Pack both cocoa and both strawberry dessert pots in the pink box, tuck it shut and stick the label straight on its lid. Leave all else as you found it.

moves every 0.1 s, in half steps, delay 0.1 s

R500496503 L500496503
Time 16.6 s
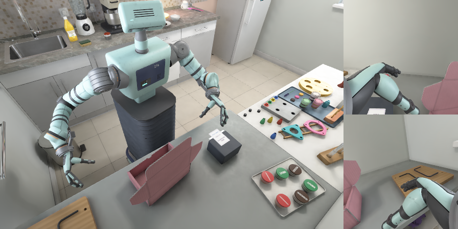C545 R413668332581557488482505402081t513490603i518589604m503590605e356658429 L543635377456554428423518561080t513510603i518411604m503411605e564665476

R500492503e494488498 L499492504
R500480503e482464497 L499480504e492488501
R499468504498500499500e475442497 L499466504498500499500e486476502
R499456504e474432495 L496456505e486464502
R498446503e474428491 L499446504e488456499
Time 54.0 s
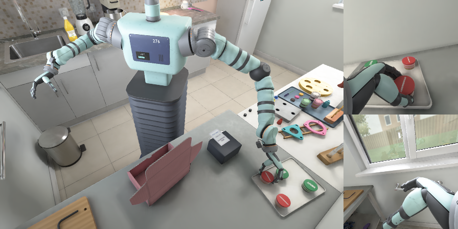C545 R342633420536557426408506460081t513490603i518589604m503590605e378607529 L607687337462582457425500566044t513490604i518433605m503434606e606611432

Lt501485499i500508499m500504499
Lt501487498
Lt501486498i500510499m501507499
hold
hold
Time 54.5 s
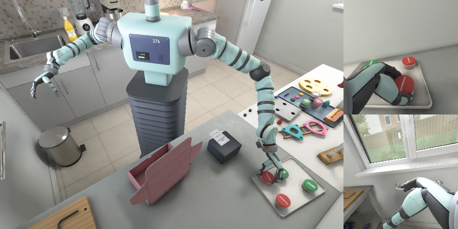C545 R342633420536557426408506460081t513490603i518589604m503590605e378607529 L607687337462582457425500566040t513487604i518433605m503434605e606611432

L497474500
L494450505
L480434517500504500500
L468426531500510500500
L451432546500514500500e520436540
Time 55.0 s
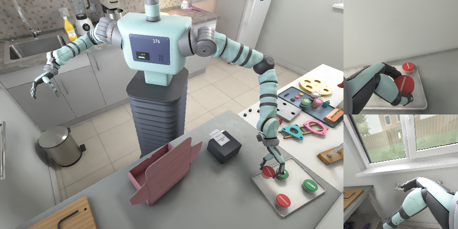C545 R343633420536557426408506460081t513490603i518589604m503590605e378607529 L604675339461582458427500568040t513487605i518434605m504434605e609604435

L437444558500516500500e514448548
L427458563500520500500e509460549
L421468561500524500500e505468544
L415478554500528500500e502478534
L408486547500530503500e500490520
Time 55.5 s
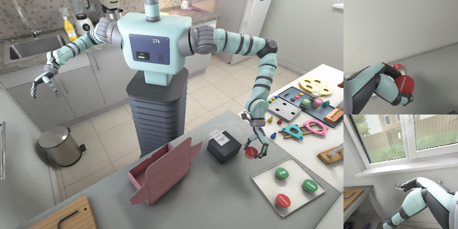C545 R342633420536557426408506460081t513490603i518589604m503590605e378607529 L586663356455583466440501580040t513487605i518434605m504434605e613591448

L405490542500532503500e501490506
L402494535500536500500e502494494
L400494531500538500500e501496481
L400498528502536501500
L401500524502536501500
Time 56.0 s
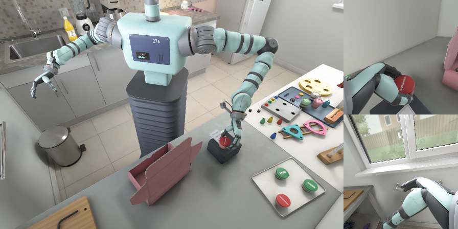C545 R342633420536557426408506460081t513490603i518589604m503590605e378607529 L558661367447583481468501595040t513487605i518434605m504434605e613589449

L399502520500538503500
L397502516500536503500
L396500513502534501500
L395498507502530501500
L394496499502526501500e474550424
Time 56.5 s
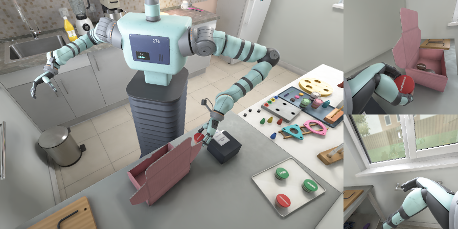C545 R342633420536557426408506460081t513490603i518589604m503590605e378607529 L530662373443582500500500600040t513487605i518434605m504434605e611595435

L393492486500520500500e464560421
L396490473500512500500
L404484459500500500500
L413482446502488501500
L424478434500476500500
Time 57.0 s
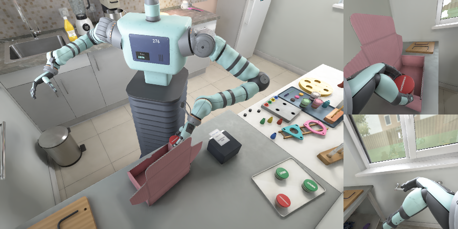C545 R342633420536557426408506460081t513490603i518589604m503590605e378607529 L502660366444582505509500600040t513487605i518434605m504434605e600614416

L434478424499468502500e414568444
L439488421499466502500
L444506424500466500500
L460540443498474499500
L478574466497484500500e452534507
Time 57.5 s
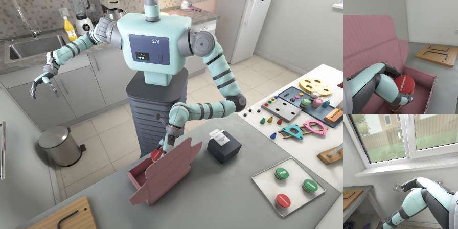C545 R342633420536557426408506460081t513490603i518589604m503590605e378607529 L484660345444582490481499598040t513487605i518434605m504434605e575632401

L493590485499492502500e475524517
L504590498e487520521
L506576502e491518518
L506556502e492512514
L504536501e493508510
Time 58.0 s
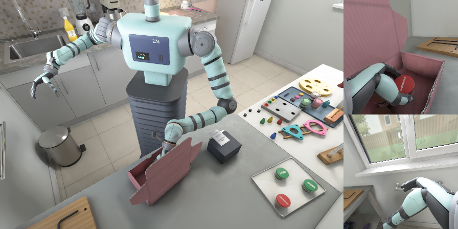C545 R342633420536557426408506460081t513490603i518589604m503590605e378607529 L482683342444582487476500597040t513487605i518434605m504434605e567640405

L503524500t501490498i500506499m500504499e495506506
L503514500t500497500i500502500m500502500e498504503
Lt500501500i500499500m500499500
Lt500501500i500499500m500498500
Lt500501500i500498500m500498500
Lt500502500i500498500m500498500
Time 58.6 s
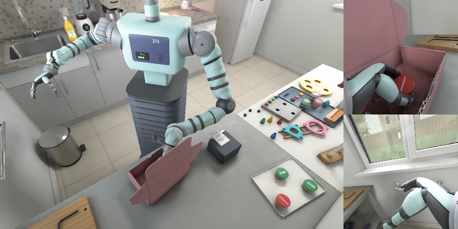C545 R342633420536557426408506460081t513490603i518589604m503590605e378607529 L483687342445582486476500597045t513490605i518432605m504432606e566641406

Lt500505500i500494500m500495500
Lt500505500m500494500
Lm500496500
Li499499500
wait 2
L503472500
